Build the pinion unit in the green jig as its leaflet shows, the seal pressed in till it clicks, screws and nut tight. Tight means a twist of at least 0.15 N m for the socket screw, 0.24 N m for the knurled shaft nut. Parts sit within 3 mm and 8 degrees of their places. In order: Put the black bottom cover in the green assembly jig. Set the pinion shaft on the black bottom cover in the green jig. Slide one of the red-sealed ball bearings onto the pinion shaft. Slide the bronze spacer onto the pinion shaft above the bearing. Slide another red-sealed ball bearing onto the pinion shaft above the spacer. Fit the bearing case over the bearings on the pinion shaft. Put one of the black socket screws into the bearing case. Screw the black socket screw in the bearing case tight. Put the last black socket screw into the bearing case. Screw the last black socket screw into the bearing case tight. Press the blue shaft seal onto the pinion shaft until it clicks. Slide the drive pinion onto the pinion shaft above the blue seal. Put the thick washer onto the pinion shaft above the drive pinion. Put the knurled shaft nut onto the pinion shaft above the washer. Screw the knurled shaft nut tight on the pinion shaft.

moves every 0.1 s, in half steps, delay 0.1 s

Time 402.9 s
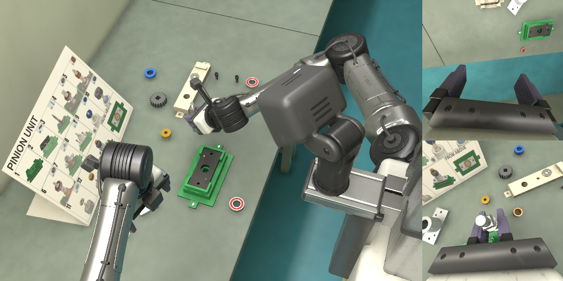C556 R460791457437564544557500582019e562741467 L446725360499600509560494580094e440700277

R521492392
R520500404
R516512422
R511522448
R507528471
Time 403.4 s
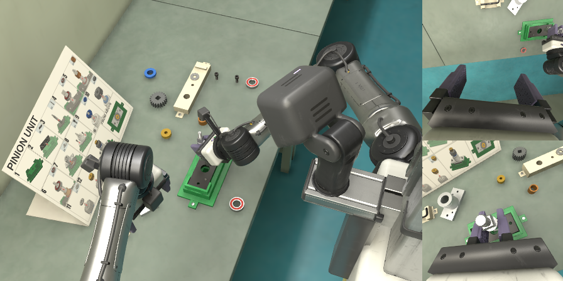C556 R465792435437564544558500582019e557747465 L446725360499600509560494580094e440700277

R503526488
R499518497
R500508500
hold
hold
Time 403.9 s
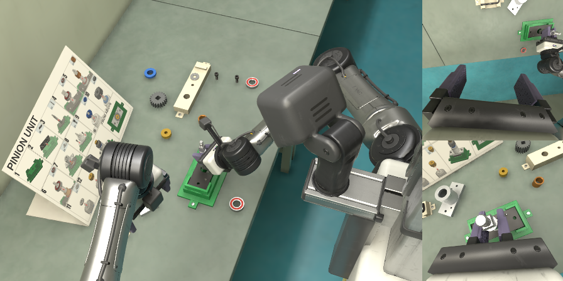C556 R466796434437564544557500582019e557750464 L446725360499600509560494580094e440700277

hold
hold
R499504502
R500510500
R500516500
R501518498
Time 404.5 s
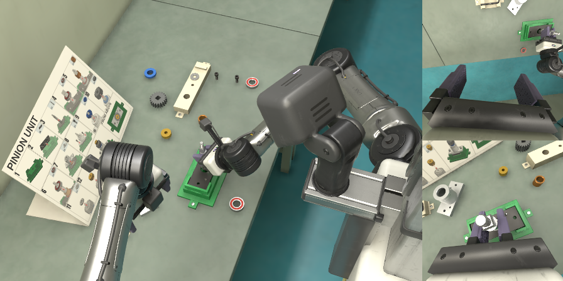C556 R466798434437564544557500582019e557750463 L446725360499600509560494580094e440700277

R500518500
R500518500
R500520500
R500520500
R500516500
